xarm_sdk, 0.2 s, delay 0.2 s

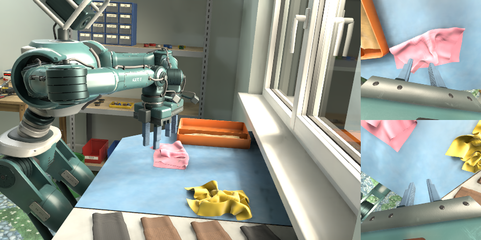R 382 -219 870, 0 1 -100, 83 -55 0, 31. L 419 37 829, 1 0 -100, -33 -95 0, 41. Base. Camera 520 -1228 1242, -5 96 -28, 100 7 6
right.set_servo_cartesian([381.8, -218.9, 869.9, -180.0, -0.5, 56.4])
right.set_gripper_position(238)
left.set_servo_cartesian([419.4, 37.4, 829.0, 180.0, -0.5, -19.0])
left.set_gripper_position(314)
base.move(0.0, 0.0, 0.0)

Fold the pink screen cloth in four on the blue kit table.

right.set_servo_cartesian([393.9, -150.0, 844.1, -180.0, -0.7, 65.8])
right.set_gripper_position(212)
left.set_servo_cartesian([403.2, 60.3, 824.3, 180.0, -0.1, -33.5])
left.set_gripper_position(303)
base.move(0.0, 0.1, 0.0)
